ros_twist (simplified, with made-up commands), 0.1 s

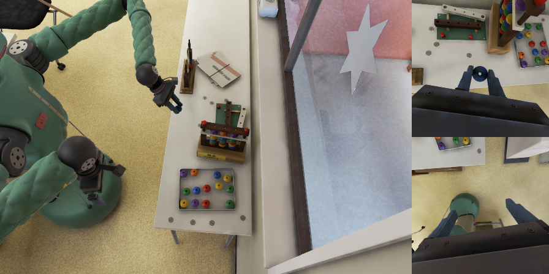R 470 -403 385, 0 0 -100, 0 -100 0, 110. L 706 12 176, 53 -23 -82, -40 -92 0, 32. Base. Camera 731 -736 1221, 7 49 -87, 99 -10 3

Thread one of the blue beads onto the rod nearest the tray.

right_twist: {linear: {x: 0.000, y: 0.000, z: 0.000}, angular: {x: 0.00, y: 0.00, z: 0.00}}
right_gripper: {position: 0.110}
left_twist: {linear: {x: 0.035, y: 0.279, z: 0.054}, angular: {x: 0.00, y: 0.00, z: 0.00}}
left_gripper: {position: 0.000}
cmd_vel: {linear: {x: 0.000, y: 0.000}, angular: {z: 0.00}}
